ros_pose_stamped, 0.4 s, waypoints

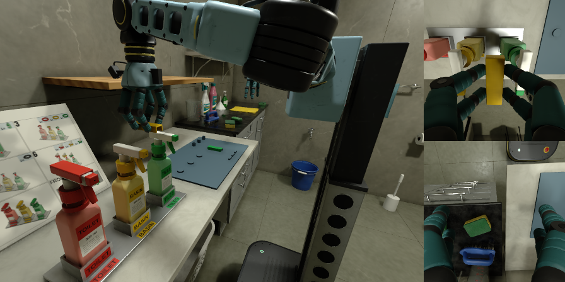R 348 -347 255, 0 0 -100, 0 100 0, 112, tips 19 -66 131, 19 66 131, -19 66 131, -19 -66 131. L 395 459 256, 0 -1 -100, 3 -100 1, 18, tips 19 18 130, 19 -17 131, -19 -17 131, -19 17 131. Base. Camera 70 795 376, 39 -86 -34, -90 -43 4
right_pose: {position: {x: 0.3477, y: -0.3468, z: 0.2548}, orientation: {x: 0.000, y: -1.000, z: -0.001, w: 0.001}}
right_gripper: {position: 0.1117}
right_thumb: {thumb_x: 0.0186, thumb_y: -0.0659, thumb_z: 0.1312}
right_index: {index_x: 0.0186, index_y: 0.0657, index_z: 0.1312}
right_middle: {middle_x: -0.0186, middle_y: 0.0657, middle_z: 0.1312}
right_ring: {ring_x: -0.0186, ring_y: -0.0657, ring_z: 0.1312}
left_pose: {position: {x: 0.3953, y: 0.4587, z: 0.2556}, orientation: {x: 1.000, y: 0.014, z: 0.000, w: 0.005}}
left_gripper: {position: 0.0180}
left_thumb: {thumb_x: 0.0189, thumb_y: 0.0176, thumb_z: 0.1304}
left_index: {index_x: 0.0186, index_y: -0.0166, index_z: 0.1307}
left_middle: {middle_x: -0.0186, middle_y: -0.0170, middle_z: 0.1305}
left_ring: {ring_x: -0.0186, ring_y: 0.0172, ring_z: 0.1306}
base: {forward: 0.0000, left: 0.0000, turn_left: 0.000}

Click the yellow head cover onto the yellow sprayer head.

right_pose: {position: {x: 0.3478, y: -0.3466, z: 0.2548}, orientation: {x: 0.000, y: -1.000, z: 0.000, w: 0.001}}
left_pose: {position: {x: 0.3912, y: 0.5232, z: 0.2543}, orientation: {x: 1.000, y: 0.015, z: 0.000, w: 0.000}}
left_gripper: {position: 0.0035}
left_thumb: {thumb_x: 0.0189, thumb_y: 0.0087, thumb_z: 0.1277}
left_index: {index_x: 0.0186, index_y: -0.0014, index_z: 0.1245}
left_middle: {middle_x: -0.0186, middle_y: -0.0023, middle_z: 0.1253}
left_ring: {ring_x: -0.0186, ring_y: 0.0021, ring_z: 0.1252}
